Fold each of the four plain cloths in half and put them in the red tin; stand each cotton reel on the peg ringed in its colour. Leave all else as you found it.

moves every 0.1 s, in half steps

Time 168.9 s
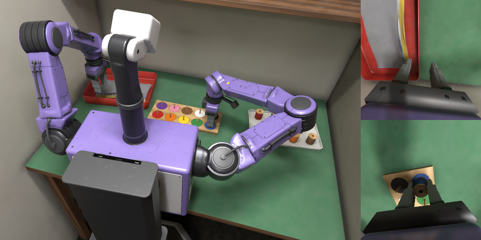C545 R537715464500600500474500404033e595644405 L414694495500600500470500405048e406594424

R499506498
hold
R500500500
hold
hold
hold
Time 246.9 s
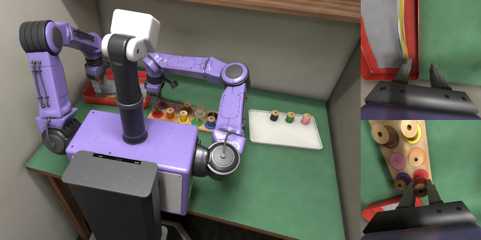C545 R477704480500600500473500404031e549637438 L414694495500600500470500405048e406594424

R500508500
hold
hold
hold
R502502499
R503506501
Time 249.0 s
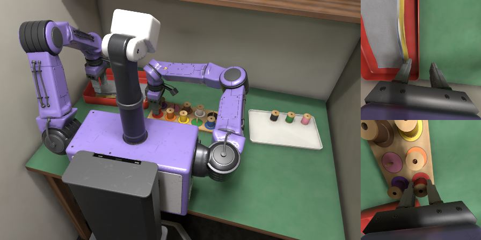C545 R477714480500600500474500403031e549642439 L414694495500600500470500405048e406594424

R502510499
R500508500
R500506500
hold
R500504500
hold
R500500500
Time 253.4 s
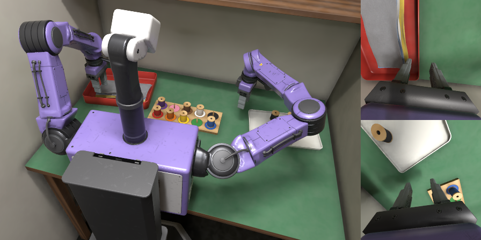C545 R575699477499600500449500414048e597640397 L414694495501600500470500405048e406594424

R612510496499510498500
R612512496499510498500
R610514497499512498500
R610518497502510499500
R600522496
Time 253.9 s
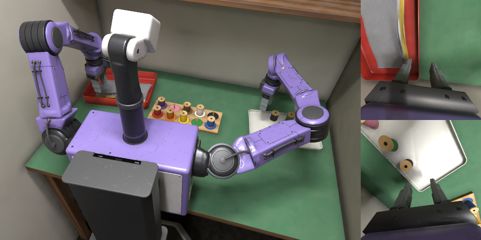C545 R600703477499600500443499418048e600642393 L414694495500600500470500405048e406594424

R586524496
R563526497
R544528498
R524526501
R512520500
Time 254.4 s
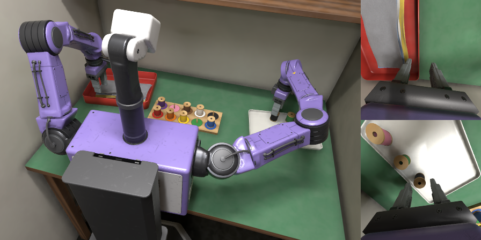C545 R611709476499600500442500418048e600645393 L414694495500600500470500405048e406594424

R503512501
hold
hold
hold
R500502500
R501508502
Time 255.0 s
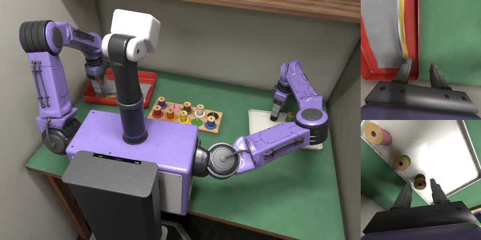C545 R612710477500600500442500418048e600646394 L414694495500600500470500405048e406594424

R499516503
R499524503
R498528501
R498528501
R498524501
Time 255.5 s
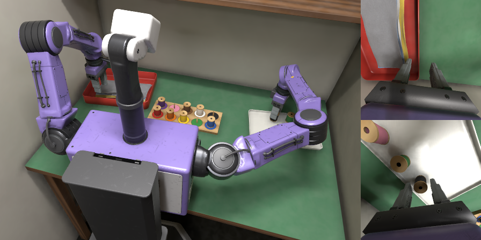C545 R612715477500600500442500418048e600647395 L414694495500600500470500405048e406594424

R500520500
R500512500
R500508500
R500504500
hold
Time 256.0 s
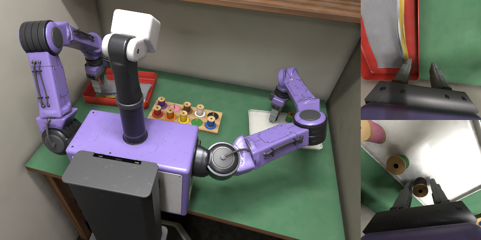C545 R612718477500600500442500418048e601648395 L414694495500600500470500405048e406594424

hold
R500500500499500498492
hold
hold
hold
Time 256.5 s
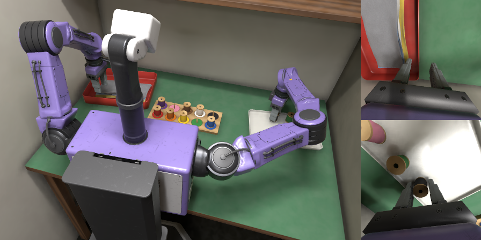C545 R612718477501600500442500418040e600648395 L414694495500600500470500405048e406594424

R500500500500500500482
hold
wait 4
R500492500
R500484500
R500472500
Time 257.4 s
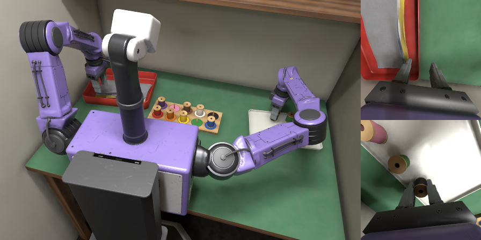C545 R612716477501600500442500418032e600648395 L414694495500600500470500405048e406594424

R499460498
R497446499
R490434499
R474428500498496501500
R453428502498492501500
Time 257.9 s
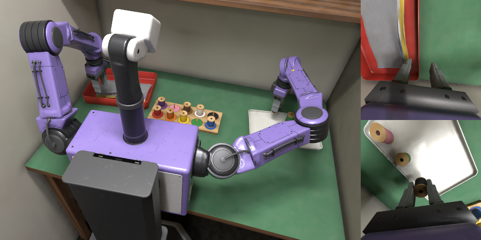C545 R609703477500600500443500418032e600644394 L414694495500600500470500405048e406594424

R430440503498486501500
R414456504500484500500
R404472503500484500500
R401480502501484502500
R401488502499484503500
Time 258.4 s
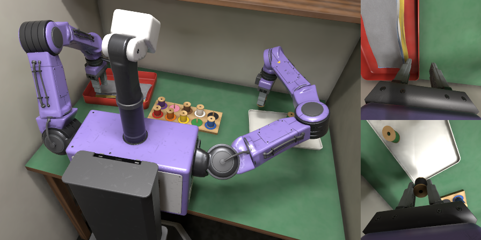C545 R590695478500600500453500412032e599639394 L414694495500600500470500405048e406594424

R400492504499484503500
R400498504498484501500
R398500505500484500500
R400502504501484502500
R398504502501484502500
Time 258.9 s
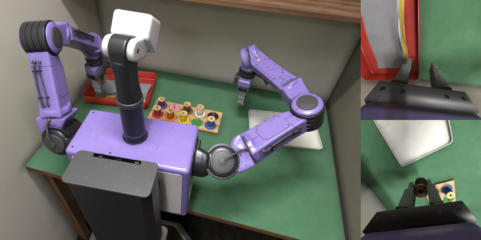C545 R567695478500600500465500406032e596637399 L414694495500600500470500405048e406594424

R401508502501484502500
R401512502501486502500
R408516503501488502500
R417520502
R435524502
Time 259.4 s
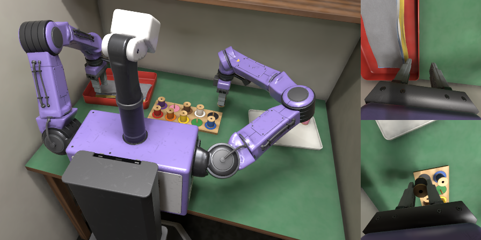C545 R547698479500600500473500404032e591635406 L414694495500600500470500405048e406594424

R449528502
R468530502
R483532499
R493526500
R499518498
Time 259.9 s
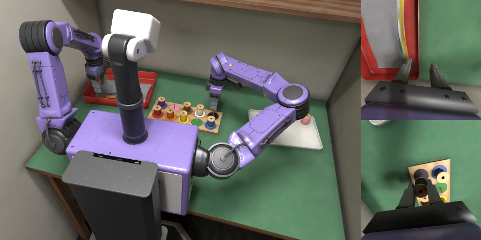C545 R541704479499600500473500404032e589637411 L414694495500600500470500405048e406594424

R500508500
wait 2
R500500500
R500504500500498500500
R501510497499498498500
R501512497
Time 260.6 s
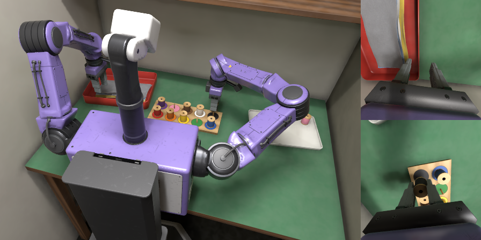C545 R541706479500600500474500404032e589638411 L414694495500600500470500405048e406594424

R501512497
R500510500
R500510500
R500510500
R500512500
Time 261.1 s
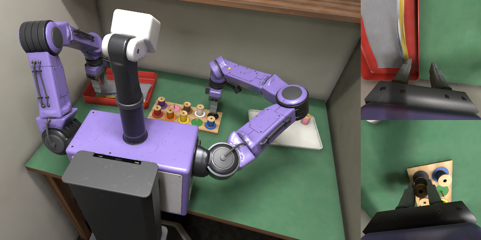C545 R541708479500600500474500404032e589638411 L414694495500600500470500405048e406594424

R500512500
R500512500
R500512500
R500512500
R500514500
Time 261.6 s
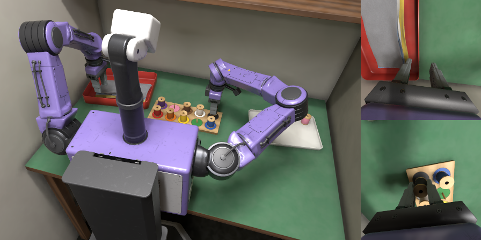C545 R541711479500600500474500404032e589640412 L414694495500600500470500405048e406594424

R500514500
R500514500
R500512500
R499512498
R499510498
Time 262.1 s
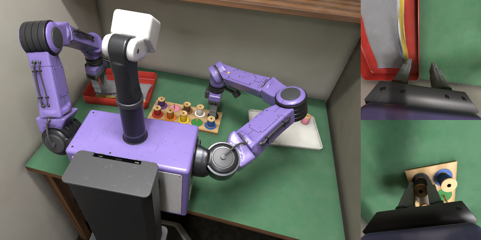C545 R541714479500600500474500404032e589641412 L414694495500600500470500405048e406594424

R500508500
hold
R500504500
R500504500
hold
hold
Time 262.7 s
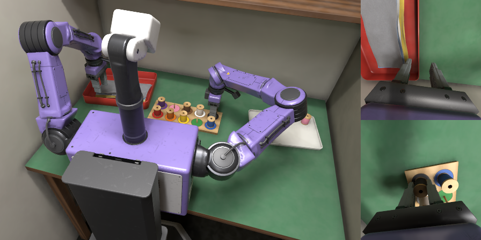C545 R541715479500600500474500403032e589641413 L414694495500600500470500405048e406594424

R500504500500500500511
hold
hold
hold
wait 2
R500492500
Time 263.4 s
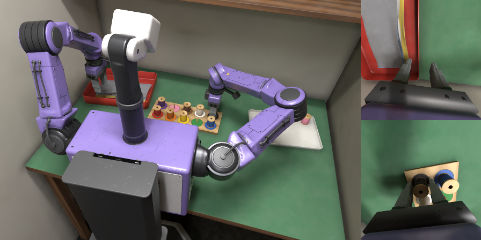C545 R541716479500600500474500403043e589642413 L414694495500600500470500405048e406594424

R500484500
R502470499
R503458498
R513444498
R525438498
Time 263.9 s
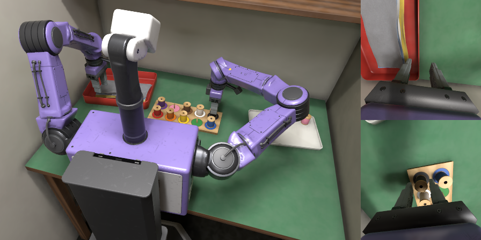C545 R543708478500600500474500404043e590639411 L414694495500600500470500405048e406594424

R554440498
R579450496500504500505
R598466496500510500500
R604478494500514500500
R607486495497518499500
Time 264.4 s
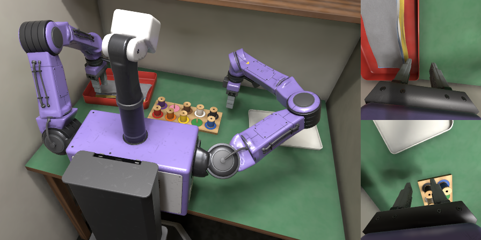C545 R561699478500600501468500405048e594637402 L414694495500600500470500405048e406594424

R608492494497518499500
R608496494499520498500
R608498494500520500500
R608500494500520500500
R608504494500518500500
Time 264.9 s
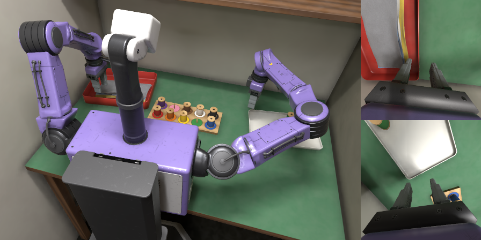C545 R585698477499600500455499411048e598639395 L414694495500600500470500405048e406594424

R608506494501518497500
R607508495501518497500
R607510495499520498500
R607512495500520500500
R607516495500520500500
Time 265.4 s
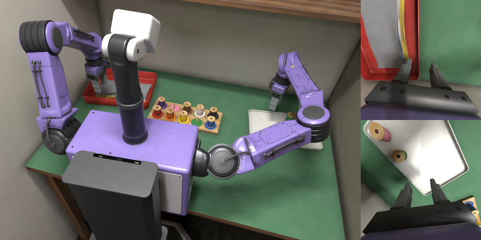C545 R609700476499600500442499419048e600642392 L414694495500600500470500405048e406594424

R604520494502518499500
R594526494501514497500
R579528496
R558532498499504498500
R538532499
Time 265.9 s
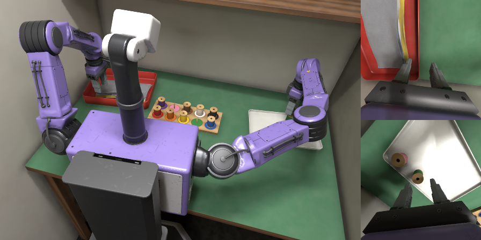C545 R627706475499600500436499424048e600644396 L414694495500600500470500405048e406594424

R519528500
R507520500
R503510501
hold
R500502500
hold
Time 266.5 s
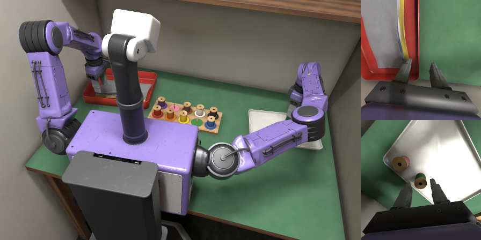C545 R629709475500600500435499424048e599646397 L414694495500600500470500405048e406594424

hold
R500504500
R502508499
R502516499
R502524499
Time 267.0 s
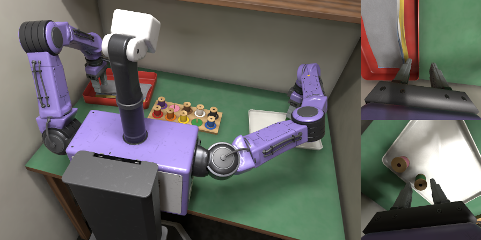C545 R629711475500600500435500424048e599647397 L414694495500600500470500405048e406594424

R499528498
R500528500502500499500
R500524500
R500520500
R500514500
